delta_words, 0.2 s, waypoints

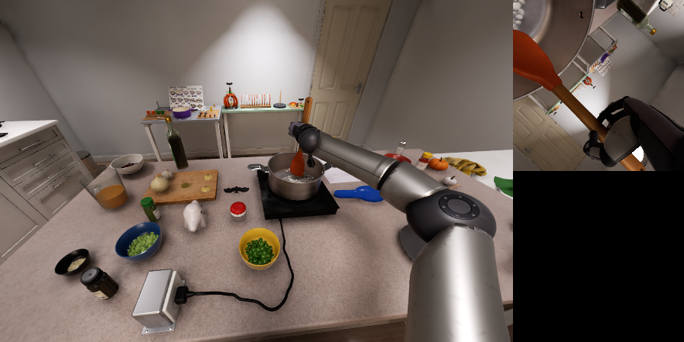R 183 252 623, 62 18 77, -78 2 62, 7, tips 14 25 90, 15 52 91, 5 38 53, -8 36 47. Base. Head -6 35. Camera 1466, 0 58 81, 100 0 0

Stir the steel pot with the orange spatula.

R right 3 down 29 near 2 cw 2 close 7t503523486i505478483m500500500r500499500 B500500500
